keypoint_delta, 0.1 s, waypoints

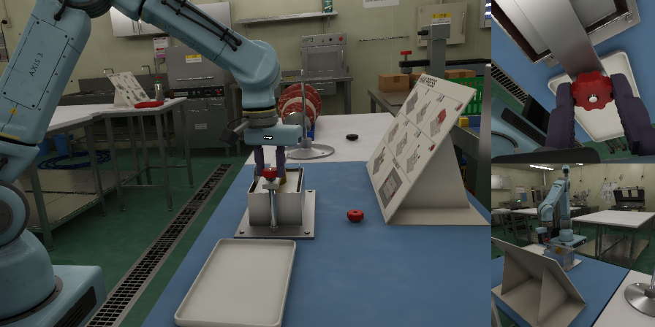R 17 227 767, 0 100 0, 89 0 -45, 30. Camera 364, -2 27 96, 100 8 0

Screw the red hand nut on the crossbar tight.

R503500503513500505486500496
